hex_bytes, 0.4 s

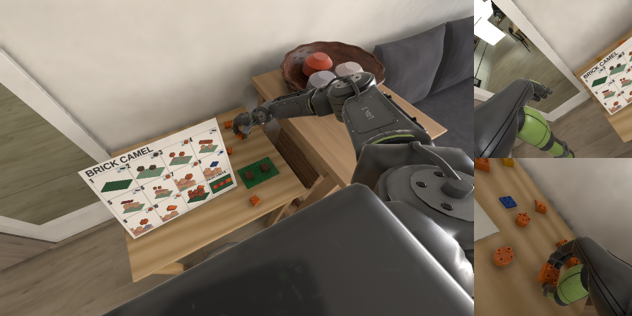R 21 676 553, 0 100 -1, -77 0 64, 26, tips 15 26 124, 23 67 125, 6 67 125, -10 40 58, -21 40 53. L -406 209 7, 0 100 0, 44 0 -90, 96, tips 15 12 123, 21 -106 124, 4 -106 125, -13 -107 122, -28 -104 102. Base. Head -26 58. Camera 1424, 0 85 53, 100 0 0

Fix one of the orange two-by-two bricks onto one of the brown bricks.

8D48266E97FE7F0888E1C8008008008008008008008008008008008007FB80C7F78047FE800800800800000800800800800800800800800800800800800800800800800800800800800
